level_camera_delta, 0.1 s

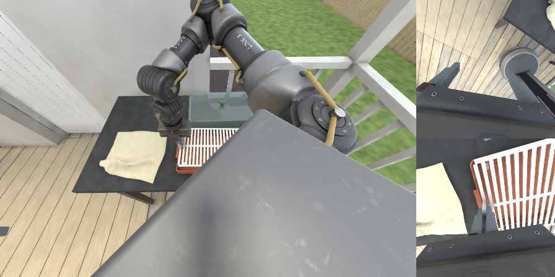R -123 511 307, -1 100 0, 100 1 0, 5. L -575 416 -27, 0 100 0, 96 0 28, 110. Base. Camera 616, 0 84 54, 100 0 0

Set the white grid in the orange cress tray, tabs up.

R500502500501500500495 L500500500 B500500500
